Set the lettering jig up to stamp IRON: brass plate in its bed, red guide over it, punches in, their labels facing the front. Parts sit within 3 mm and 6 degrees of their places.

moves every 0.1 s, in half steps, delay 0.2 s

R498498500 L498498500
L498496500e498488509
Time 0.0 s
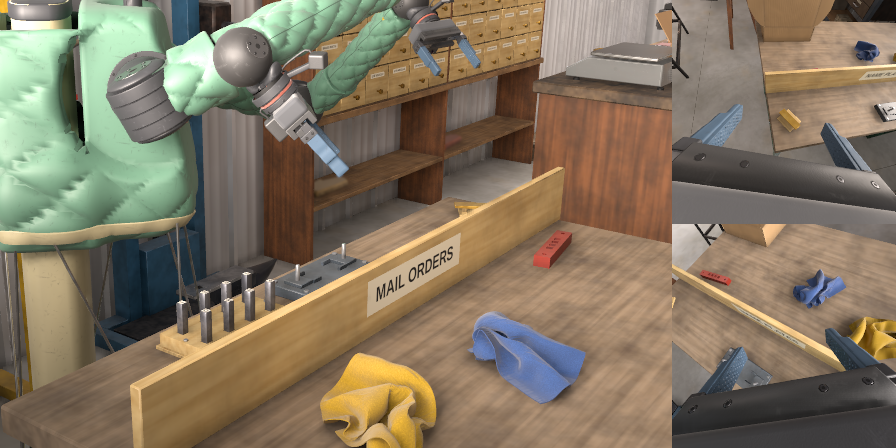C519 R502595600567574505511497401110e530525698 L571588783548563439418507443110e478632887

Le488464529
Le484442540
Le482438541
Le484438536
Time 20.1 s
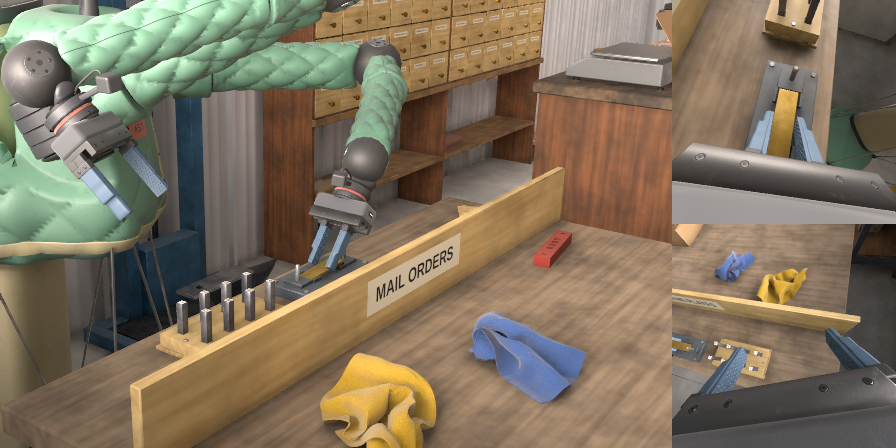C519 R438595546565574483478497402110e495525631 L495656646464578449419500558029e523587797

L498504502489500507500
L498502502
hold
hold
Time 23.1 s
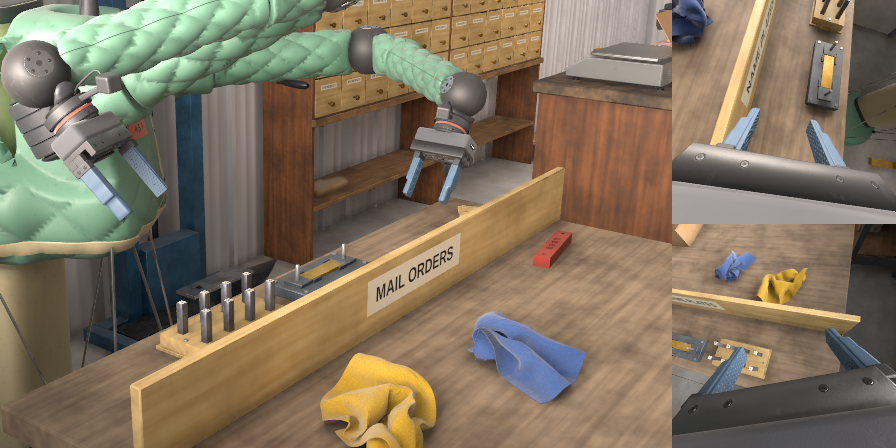C519 R438596546565574483478497402110e495525630 L545629667465581452419500558066e518580811

L602494545507500494500e507504476
L600498543507500494500e509502467
L602498545507500494500
L600498543507500494500
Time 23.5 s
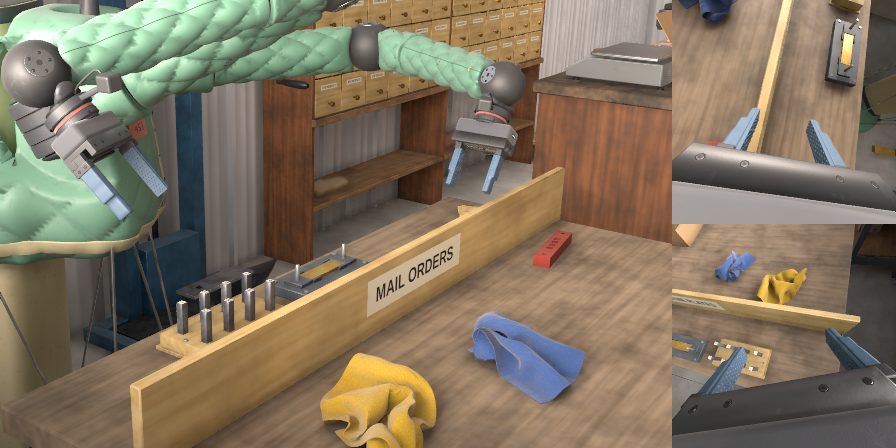C519 R438595546565574483478497402110e495525630 L567627676468584456419500558066e519578809

L602498543507500494500
L600500543507500494500
L602500545507498494500
L600504543507498492500
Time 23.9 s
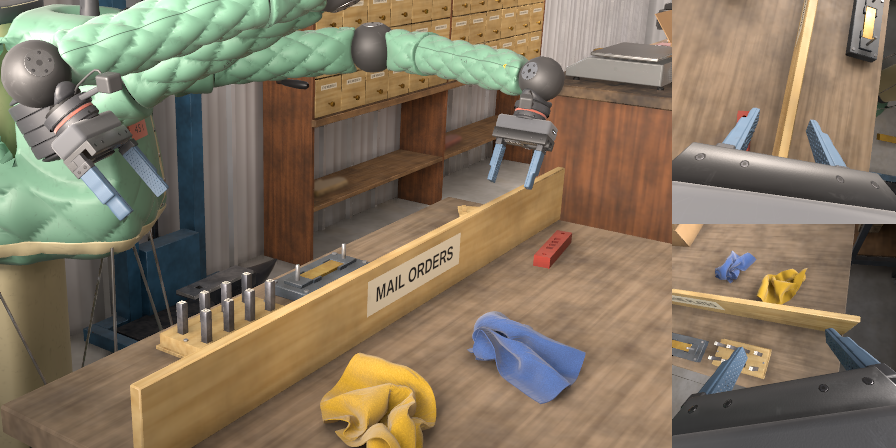C519 R438595546565574483478497402110e495525630 L588627685471587460419500559066e521578803

L591520539507500492500e514512423
L575540533507500494500
L548566522
L523584513
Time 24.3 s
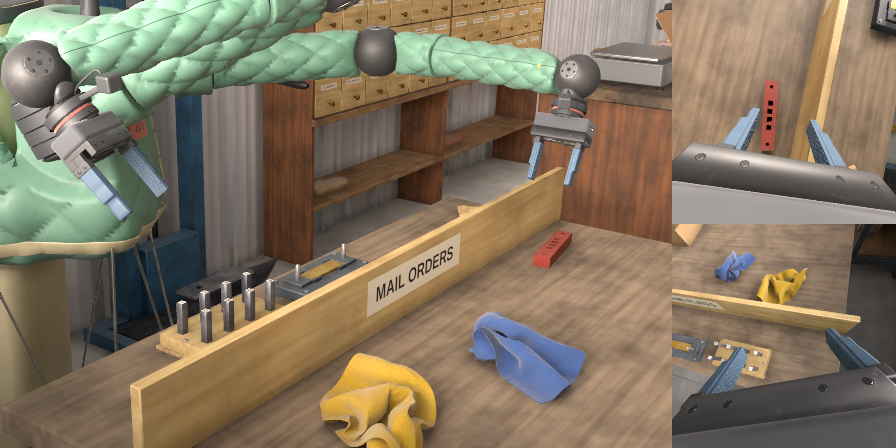C519 R438596546565574483478497402110e495525630 L609629694474589464419500558066e523578793

L508578507
L500550502
L496526501
L496508501
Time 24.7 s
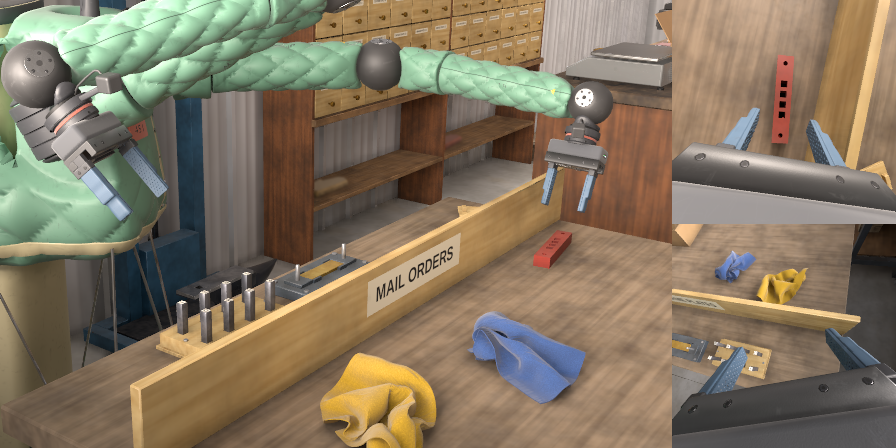C519 R438596546565574483478497402110e495525630 L616644697475590466419499558066e524586787

hold
hold
hold
Re513506513 L490510490500498500493
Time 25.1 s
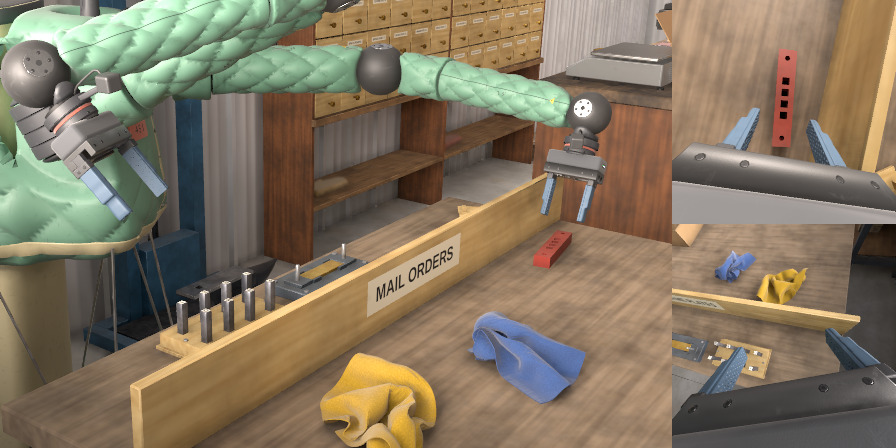C519 R438595546565574483478497402110e495525630 L616648696475591466419500558066e524588787

L480522476500494498500
L474532467500492498500
L477536468500492500500
L480536474
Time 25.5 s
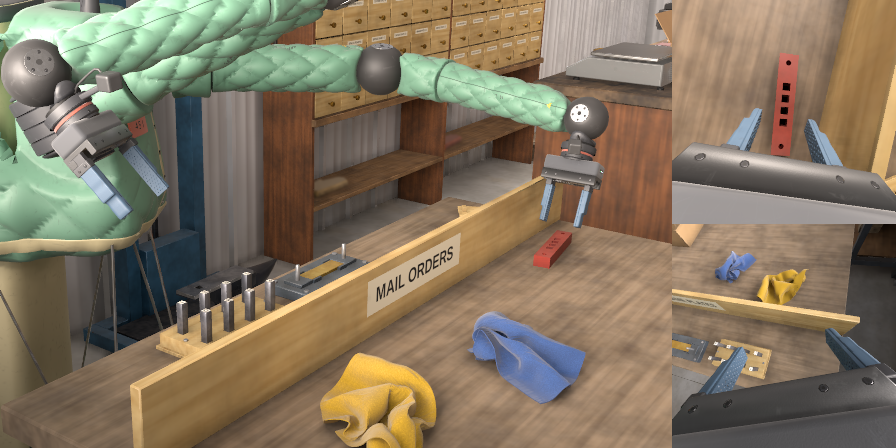C519 R438595545565574483479497402110e495524630 L614651693477591465417500556059e524588787

L485534481500498500500
L489530488500498500500
L490524492
L493512497
